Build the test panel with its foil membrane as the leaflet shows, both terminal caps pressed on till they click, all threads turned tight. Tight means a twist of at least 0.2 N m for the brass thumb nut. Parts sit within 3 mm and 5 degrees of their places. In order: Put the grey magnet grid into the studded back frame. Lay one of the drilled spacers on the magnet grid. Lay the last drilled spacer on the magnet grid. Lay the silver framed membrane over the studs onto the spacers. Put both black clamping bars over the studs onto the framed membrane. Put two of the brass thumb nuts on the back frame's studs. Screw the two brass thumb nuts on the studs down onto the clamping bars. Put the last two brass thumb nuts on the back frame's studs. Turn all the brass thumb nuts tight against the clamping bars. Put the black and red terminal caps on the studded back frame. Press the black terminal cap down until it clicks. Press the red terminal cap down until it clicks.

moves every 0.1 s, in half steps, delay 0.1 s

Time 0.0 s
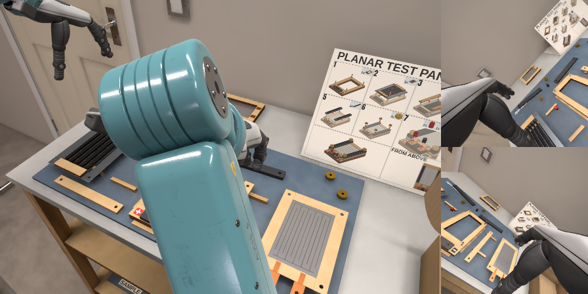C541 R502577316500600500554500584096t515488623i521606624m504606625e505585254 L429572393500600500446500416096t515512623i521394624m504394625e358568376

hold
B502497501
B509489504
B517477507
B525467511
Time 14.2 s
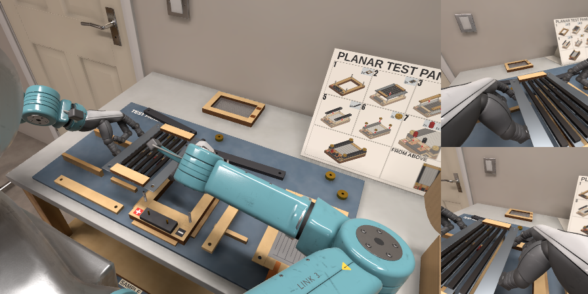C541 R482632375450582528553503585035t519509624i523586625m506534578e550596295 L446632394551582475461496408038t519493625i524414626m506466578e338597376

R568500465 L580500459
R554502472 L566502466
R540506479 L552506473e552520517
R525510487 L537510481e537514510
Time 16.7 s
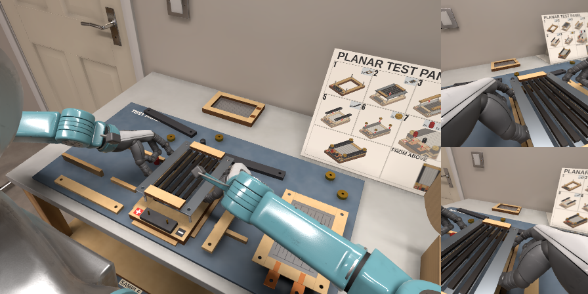C541 R497639367450582527553504585035t519509624i523586625m506534578e556596278 L461640386551582475462497408038t519493625i524414626m506466578e353606380

R493514501 L504514495
R494514499 L504514495
R496512500 L502512496
R497508501 L501508498
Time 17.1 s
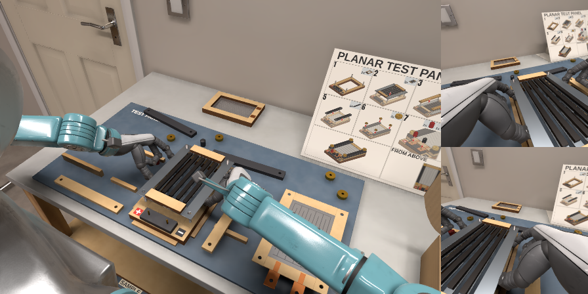C541 R497643367450582527553504585035t519509624i523586625m506534578e556597278 L461642386551582475462496408038t519493625i524414626m506466578e353608380

R498506499 L498506499
R501506498 L497508501
R503508497 L495510502500500500500
R504508495t492498501i496500500 L492510503t489497499i493500499
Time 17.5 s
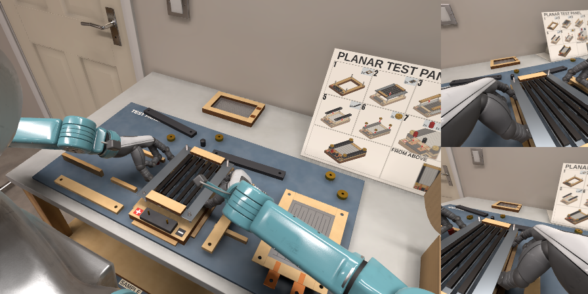C541 R498644367450582528552503585035t521509624i524586625m506534578e556598277 L460644386552582475461497408038t521493625i525415626m506466578e352608379

R507508494t484497500i493499500 L489510504t482496497i492500498
R511506494t476496499 L486510507t477493496i492500498
R515504491t473496497i499500500 L485506509t475491495i495500498
R511484494t493499499i503500500 L488488508t489498498i501500500
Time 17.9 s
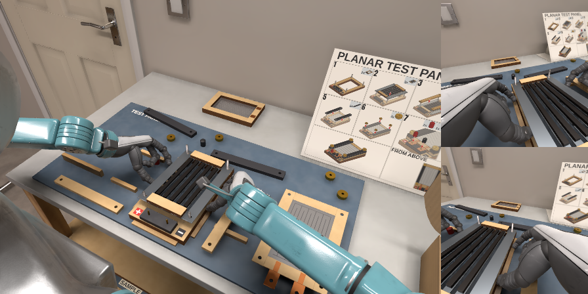C541 R499645366450582527552504585037t510507624i518585625m506534578e556598275 L459644387552582475461497408035t510490623i518415624m506466578e350608378

R511468494t509501501 L487468505t508504502i504500501
R510466493t515502502e508472492 L489466506t515506504
R506472496t512502501 L494472504t514504503
R503484499 Li501500501
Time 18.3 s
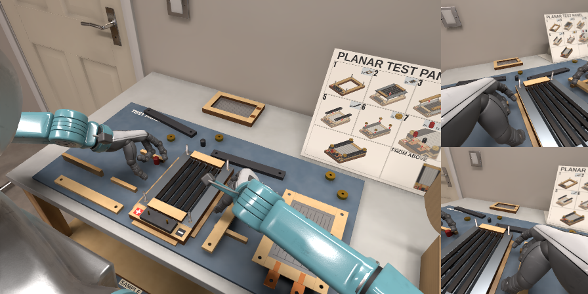C541 R501640365450582528552503585038t509507624i521585625m506534578e558594273 L456640388552582475461497408035t507490623i520415625m506466578e348605379

L500494500t504501500
hold
hold
hold
R500490500 L500488500t500494500i500504499m499476539
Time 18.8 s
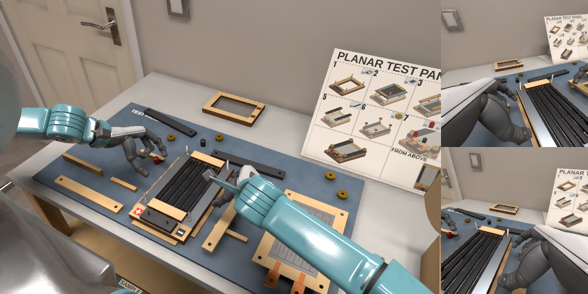C541 R502638365450582527552503585036t515508624i521585625m506534578e558593273 L456638388552582475461497408037t515492624i521414626m506466578e348604379

R502478501500498500500 L503474499500502500500t500489500i500510499m498461547
R511464500498496495500 L510462493504510502500t500489500i500511500
R523458502497492488500 L524458485510522502500i500504500m499481511e520474520
R545460507494484475500 L543468473515540505500t500501500i500501500m500493502
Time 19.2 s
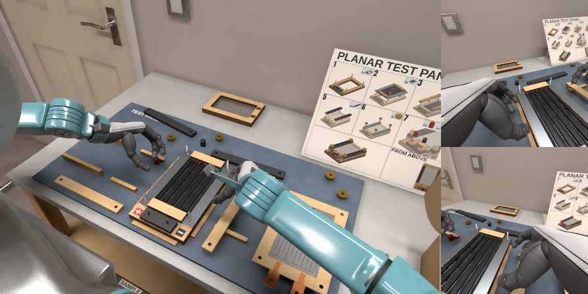C541 R503633365451584526551503586036t515508624i521585625m506534578e559589273 L457632387550583474457498410040t515482624i521424625m504430624e350600381

R566468510489476465500 L560482463521554507500t500498500i500502500
R585478511486468457500 L570494457525562507500t501488498i500510499m500503499
R592482510486466452500 L573496454528566506500t500498500i500501500m500499500
R590486509486466452500 L574498452527568508500i500499500
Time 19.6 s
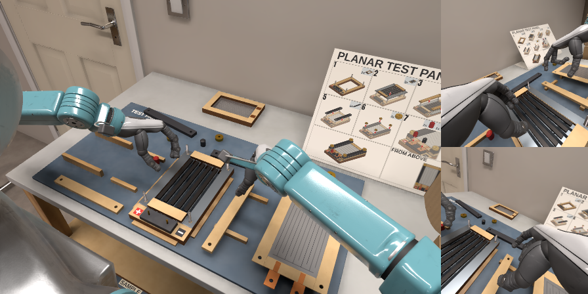C541 R518627366471595512534499594036t515508624i521585625m506534578e560580273 L469629379535589471426508434031t516475623i521430625m504429624e364598387

R579490509488470458500 L574498452527568508500m500498501
R560494507491476467500 L574498452527568508500
R540496505495484478500 L574498452530568507500
R519498502497492488500 L573498449530568507500
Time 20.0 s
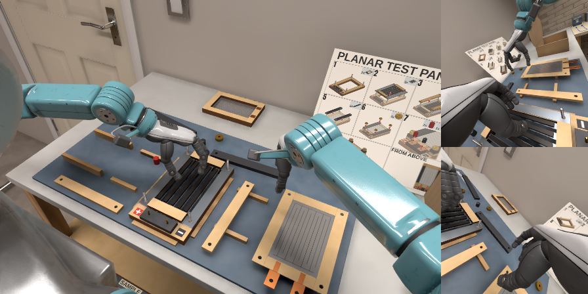C541 R534625367496600501515500599036t515508624i521585625m506534578e560577275 L484629369517596477403512479038t515480624i521427625m504427625e384593389

R506498501 L571500449528566506500
L570500452528566506500
L564504454525562507500e603476469
L551510464520548504500
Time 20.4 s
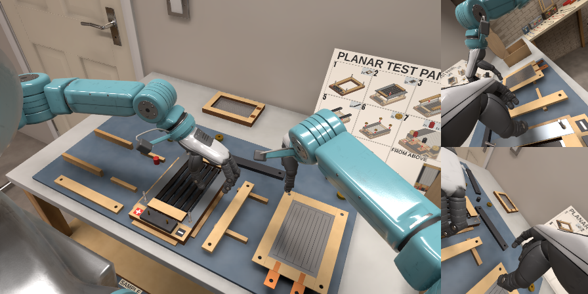C541 R536625367500600500513500599036t515508624i521585625m506534578e560577275 L498629360504600492404506528038t515480624i521427625m504427625e406588385

L535518476514534502500
L516522488508518501500
L506520496
L500512500
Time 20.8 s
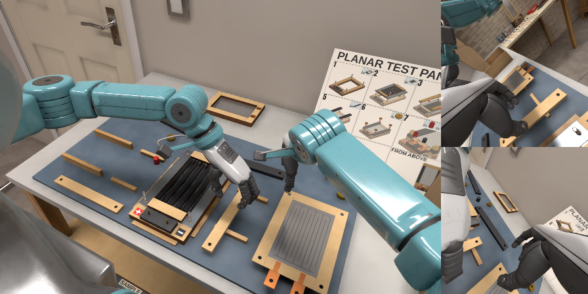C541 R536625367500600500513500599036t515508624i521585625m506534578e560577275 L504632355501600500412501548038t515480624i521427625m504427625e414588381

L500506500
hold
hold
hold
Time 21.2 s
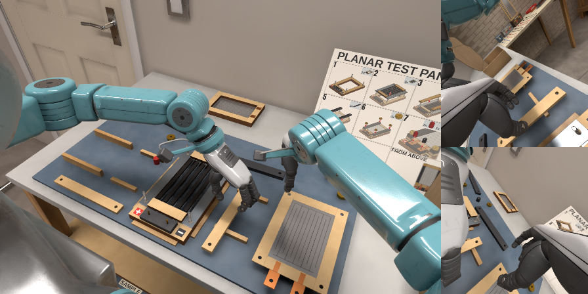C541 R536625367500600500513500599036t515508624i521585625m506534578e560577275 L505634355500600500412500548038t515480624i521427625m504427625e414589381

L499512502
L499528502
L499542502
L500546500
L500538500
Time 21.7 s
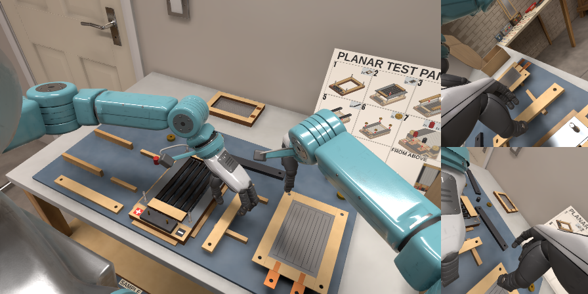C541 R536625367500600500513500599036t515508624i521585625m506534578e560577275 L505639356501600500412501548038t515480624i521427625m504427625e414592381

L500524500
hold
hold
L500500500
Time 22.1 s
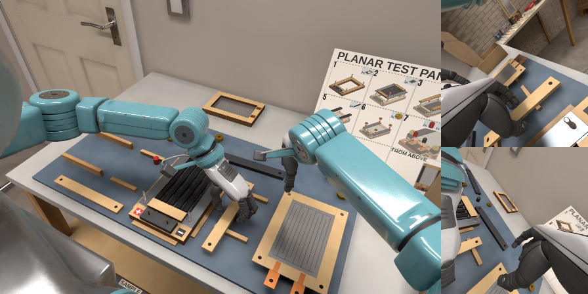C541 R536625367500600500513500599036t515508624i521585625m506534578e560577275 L504645356501600500412501548038t515480624i521427625m504427625e414595380

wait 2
Lt500494500i500504500m500506500
Lt500488500i500510500m500511500
Lt500488500i500511500m500511500
Lt500496500i500506500m500506500
Lt500500499i500499500m500501499
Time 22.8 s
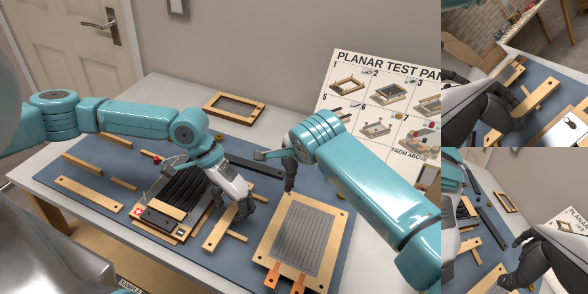C541 R536625367500600500513500599036t515508624i521585625m506534578e560577275 L504645356501600500412501548022t515472625i521435625m504435626e414595380

Lt501492498i500502499m500503498
Lt501485496i500507498m500504498
Lt501482495i500510497m501506498
Lt501484495
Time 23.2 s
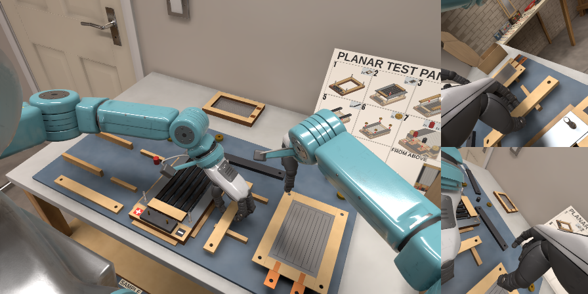C541 R536625367500600500513500599036t515508624i521585625m506534578e560577275 L504645356501600500412500548021t515471624i521435625m504436625e414595380

Lt501484495i499510497m500507497
hold
hold
Lt502484495
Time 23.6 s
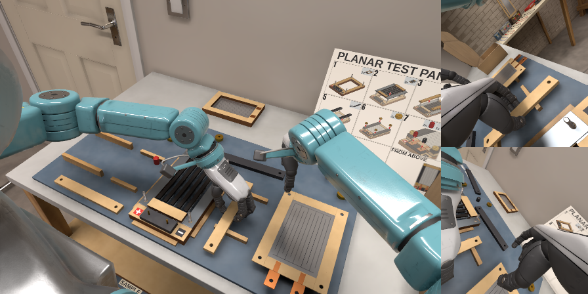C541 R536625367500600500513500599036t515508624i521585625m506534578e560577275 L504645356501600500412501548020t515470624i521435625m504436625e414595380

Lm501507498
hold
hold
Lt500484495
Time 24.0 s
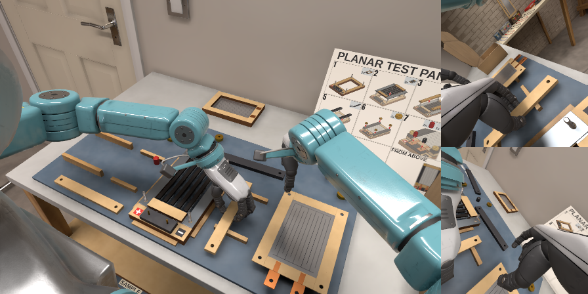C541 R536625367500600500513500599036t515508624i521585625m506534578e560577275 L504645356501600500412501548020t516470624i521435625m504436626e414595380

hold
hold
hold
hold
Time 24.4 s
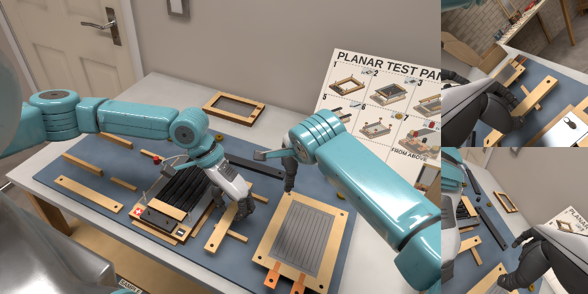C541 R536625367500600500513500599036t515508624i521585625m506534578e560577275 L504645356501600500412501548020t516470624i521435625m504436626e414595380

L500488500
L500472500
L500450500
L497434503e500458511
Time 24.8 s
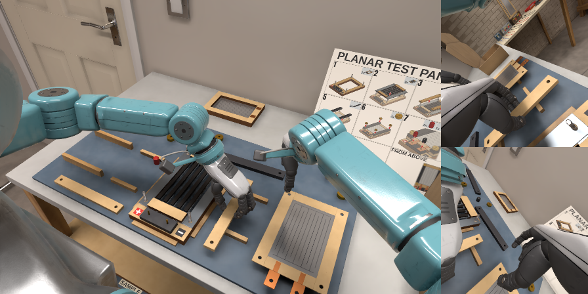C541 R536625367500600500513500599036t515508624i521585625m506534578e560577275 L504639356501600500412501548020t516470624i521435625m504436626e414593380

L483434514
L464444528
L436466546
L413484562
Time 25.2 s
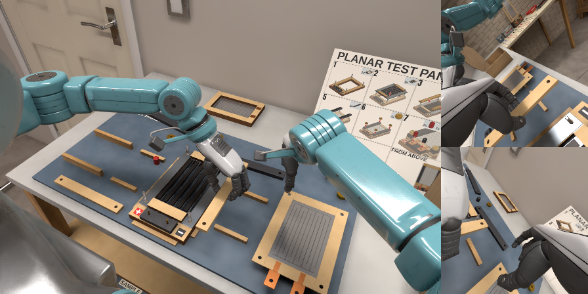C541 R536625367500600500513500599036t515508624i521585625m506534578e560577275 L497628361501600500412501548020t516470624i521435625m504436626e407586385

L400496572
L399500575e397502524
Re500492500 L399504573e401498515
L406506568501498503500
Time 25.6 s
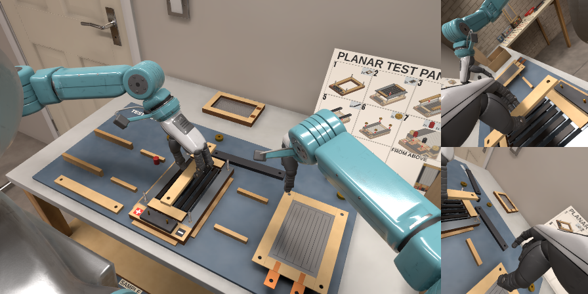C541 R536625367500600500513500599036t515508624i521585625m506534578e560577275 L476627376501600500412501548020t516470624i521435625m504436626e385587390

L429512551
L454520534
L479522517
L493520506
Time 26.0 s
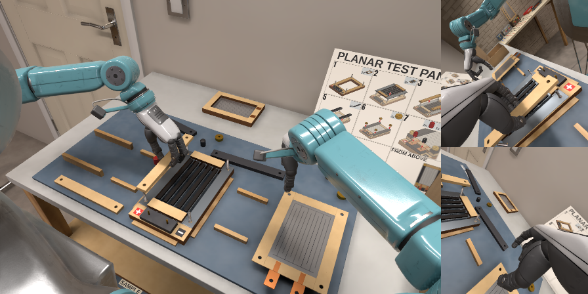C541 R536625368500600500513500599036t515508624i521585625m506534578e560576275 L465631384500600500412500547020t516470624i521435625m504436626e375589390

L500514500
hold
hold
L500500500
hold
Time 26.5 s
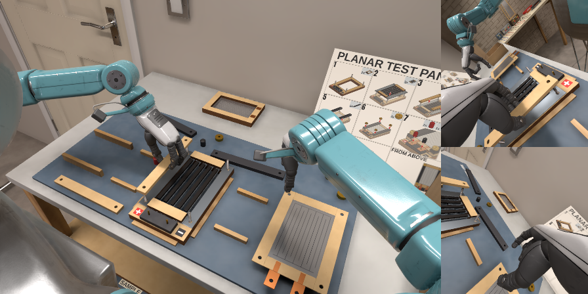C541 R536625367500600500513500599036t515508624i521585625m506534578e560576275 L465633384500600501412500547020t516470624i521435625m504436626e375590390

hold
L500502500500502500500
L498504499499504497500
L498508499499506497500
L497510501501504498500
L499512502
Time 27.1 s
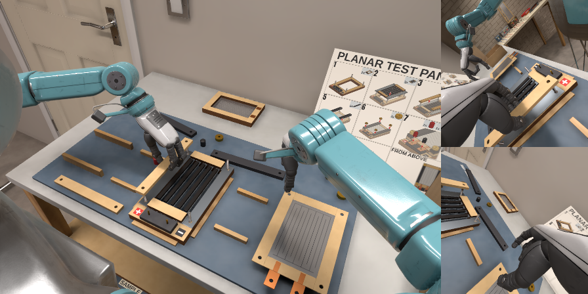C541 R536625367500600500513500599036t515508624i521585625m506534578e560576275 L465634384501600500413501550020t516470624i521435625m504436626e375591390

L500510500
L500508500
L500506500
L500504500
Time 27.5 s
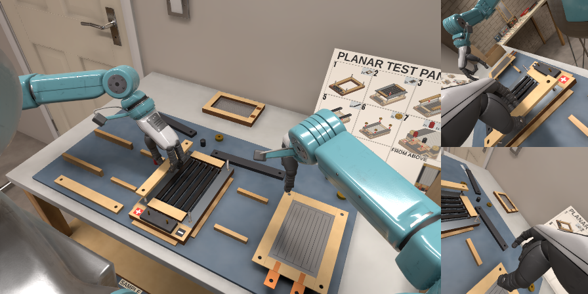C541 R536625367500600500513500599036t515508624i521585625m506534578e560576275 L465636384501600501413501550020t516470624i521435625m504436626e374592389

hold
hold
L500504500
L500508500
L500516500
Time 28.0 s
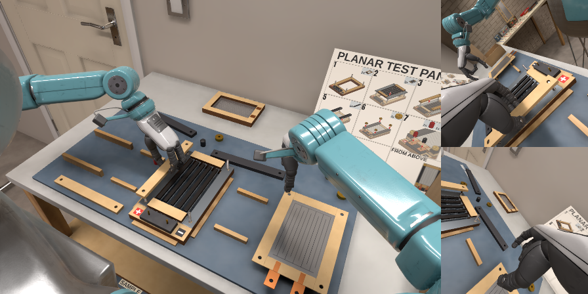C541 R536625367500600500513500599036t515508624i521585625m506534578e560576275 L465636384501600501413501550020t516470624i521435625m504436626e374592389

L500520500
L500520500
L500518500
L500514500
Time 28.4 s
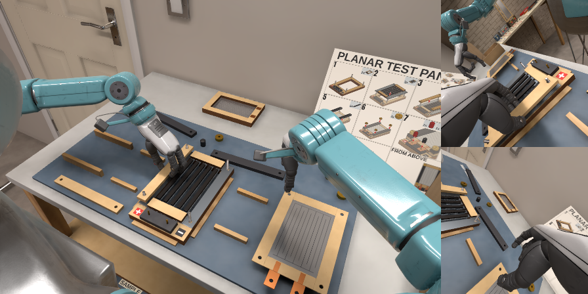C541 R536625367500600500513500599036t515508624i521585625m506534578e560576275 L465640384501600501413501550020t516470624i521435625m504436626e374595389

L500510500
Lt502484495m500504499
Li500507498
Lm500503499
